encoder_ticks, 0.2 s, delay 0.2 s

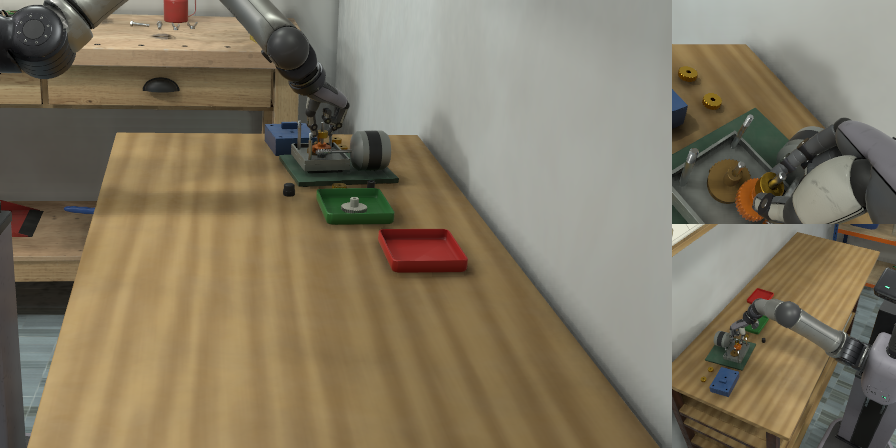R joints 146 40 -95 99 96 -59 -82, 139 -640 82, 27 11 -96, 39 -92 0, 7, tips 13 25 104, 13 53 105, 6 37 54, -8 34 49. Torso joints 713. Base. Camera -1640 -605 549, 94 -4 -34, -2 -100 4
3707,2503,965,3174,3143,1378,1111,7,13,25,104,13,53,105,6,37,54,-8,34,49,713,0,0,2048

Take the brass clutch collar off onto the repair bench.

3700,2463,923,3164,3105,1335,1172,0,14,35,102,15,44,103,6,38,53,-8,35,47,712,0,0,2048
